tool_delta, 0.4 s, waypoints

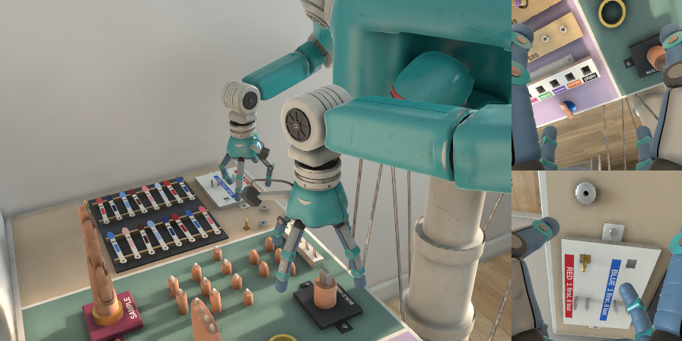R -45 611 1089, 3 100 -1, -98 3 21, 78, tips 0 -50 123, 92 0 112, 0 42 121, -95 0 110. L 66 455 584, 0 100 0, -72 0 69, 126, tips 0 73 123, 73 0 123, 0 -73 123, -73 0 123. Base. Camera 666, -2 47 88, 100 4 0

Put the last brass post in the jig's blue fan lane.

R519496503500499479470t500513494i504500496m500481490r498500499
